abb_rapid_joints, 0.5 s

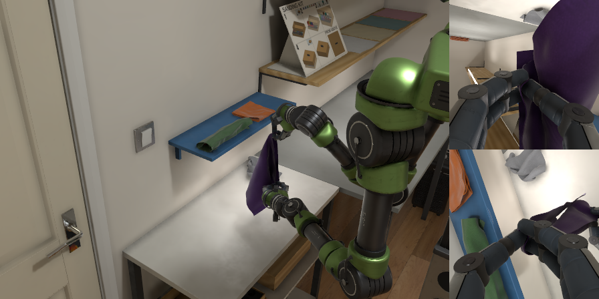R joints -35 8 127 -57 -77 -151, 554 -100 376, 54 -32 -78, -77 19 -61, 0, tips 0 -5 146, 12 2 147, -12 5 148. L joints -30 -11 98 -57 -15 -41, 521 -78 172, 51 -82 -24, 85 53 0, 0, tips 0 6 147, 12 -4 148, -12 -6 148. Torso joints 715. Camera -189 1071 1093, 55 -67 -50, -76 -64 1
T_ROB_R: MoveAbsJ [-34.7,8.5,126.8,-57.2,-76.6,-150.9], vmax, fine, tool0;
T_ROB_R: g_MoveTo 0.0;
T_ROB_R: Set_thumb [0.0,-5.2,146.1];
T_ROB_R: Set_index [11.5,2.0,147.5];
T_ROB_R: Set_middle [-11.5,5.2,148.0];
T_ROB_L: MoveAbsJ [-29.9,-11.0,98.2,-57.1,-14.7,-40.7], vmax, fine, tool0;
T_ROB_L: g_MoveTo 0.0;
T_ROB_L: Set_thumb [0.0,5.5,146.6];
T_ROB_L: Set_index [11.5,-4.3,147.9];
T_ROB_L: Set_middle [-11.5,-5.7,147.6];
Set_torso [714.6];

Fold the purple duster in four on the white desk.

T_ROB_R: MoveAbsJ [-34.2,7.2,127.8,-58.4,-76.9,-148.2], vmax, fine, tool0;
T_ROB_R: Set_thumb [0.0,7.6,140.0];
T_ROB_R: Set_index [11.5,-8.5,142.5];
T_ROB_R: Set_middle [-11.5,-6.1,143.1];
T_ROB_L: MoveAbsJ [-24.6,-11.5,104.6,-16.1,-18.5,-88.0], vmax, fine, tool0;
T_ROB_L: Set_thumb [0.0,-8.6,140.1];
T_ROB_L: Set_index [11.5,7.1,142.5];
T_ROB_L: Set_middle [-11.5,4.5,143.1];
